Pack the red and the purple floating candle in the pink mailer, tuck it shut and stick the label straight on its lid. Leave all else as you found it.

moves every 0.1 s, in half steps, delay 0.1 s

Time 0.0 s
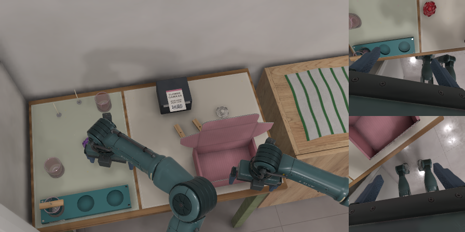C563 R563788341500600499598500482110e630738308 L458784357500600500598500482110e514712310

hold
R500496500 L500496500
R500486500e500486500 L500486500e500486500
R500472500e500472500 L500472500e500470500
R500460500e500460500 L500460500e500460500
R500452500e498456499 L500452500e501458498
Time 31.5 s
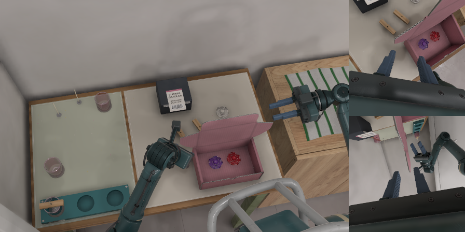C563 R582775397404522481519500402030e647776334 L511794373535585539582492444049e465795299

L494488523511554493497
L506494525512554491500
L508496526513552492497
L506496524513548492500
L506496519511542493497
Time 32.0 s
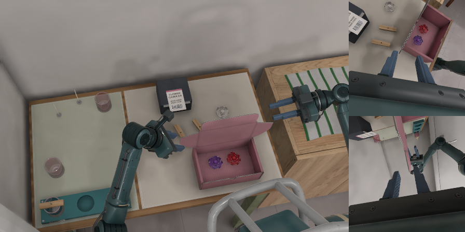C563 R582775397404522481519500402030e647776334 L508791379558578524544495410040e460789305

L505496515508532495500
L503498510505520498497
L501500504503510499500
L500500500500502500497
L500500500500500500500
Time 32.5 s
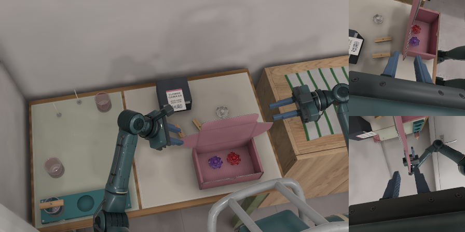C563 R582775397404522481519500402030e647776334 L510790382566574513520500402034e461785310

L500500500
hold
R498500499 L502500501
R482504496 L509508503
R465508492500498500494 L517518506500500500492
R451510489 L525528507
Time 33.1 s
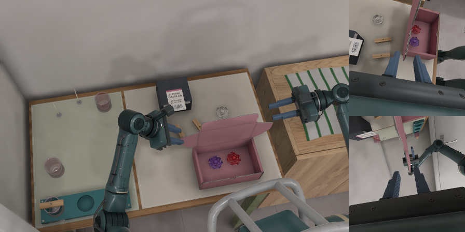C563 R580775396404522481519500402030e647776334 L510791383566574513519500402031e461785310

R443512488500500500488 L530532506500498500488
R446512489 L526528505
R458510491500500500482 L520522503500500500482
R478506496 L512512502
L504504501
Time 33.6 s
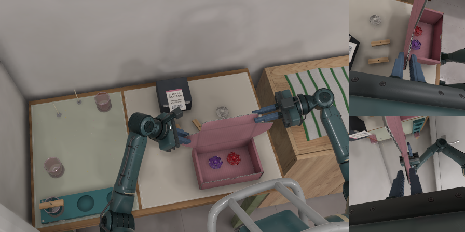C563 R567778393404522481520500402009e642780334 L517798384566574513520500402009e465787310

R500500500
R500500500502500501500
R501500498508500501500
R501500496516502504500
R503502492528502506500
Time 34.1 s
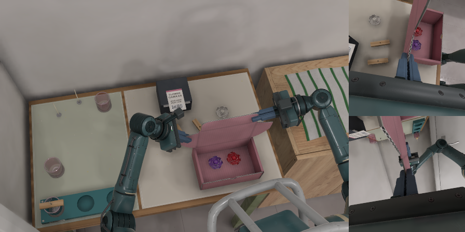C563 R566778393405522480521502402002e642781334 L517798384566574513520500402002e465787310

R502502490538502507500
R502504488548500509500
R503506486554500511500
R503508486555500511500
R503510486555502511500
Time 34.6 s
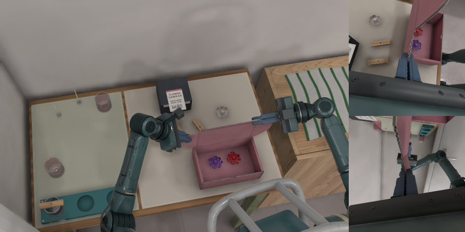C563 R567779390403521489519538409002e644785328 L517798384566574513520500402002e465787310

R502512488555502511500
R502514488556500510510
R502516490556500510507
R502516490555500511500
R502520490554500511500
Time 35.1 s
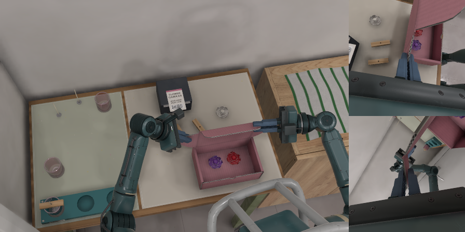C563 R568781386401514498512580441012e644792318 L517798384566574514519501402002e465788310

R501522492554500511500
R501522496554500509500
R501522498554500509500
R499524497554500511500
R498522499552500510500
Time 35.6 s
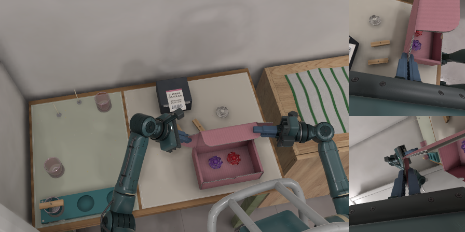C563 R568785385400503503503599488008e638798312 L517798384566574513520500402002e465787310

R497520501548500509500
R497518501542500507500
R497514501532498505500
R497510501520498503500
R498508499510500502500
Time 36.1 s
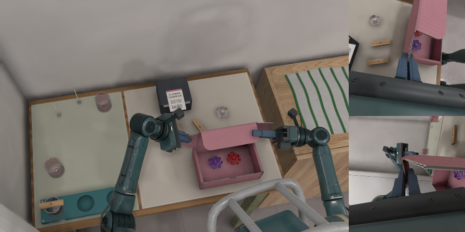C563 R568789385400493502494595529008e631802310 L517798384566574513519500402002e465787310

R498506499
hold
hold
R498502499492498499505
R499498497482498496500
